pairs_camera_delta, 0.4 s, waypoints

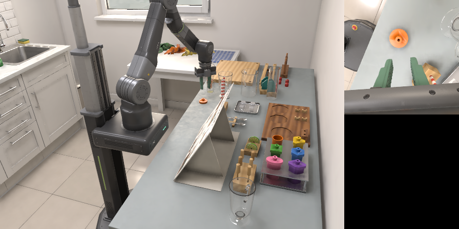R 188 -158 1703, 6 87 49, 97 -16 17, 31. Base. Camera 1685, -6 -86 -50

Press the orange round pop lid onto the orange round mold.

position x=-5 y=+32 z=+45 rotation rx=+0.3 ry=+0.0 rz=-0.1 | base forward=+0 left=+0 turn_left=+0.0
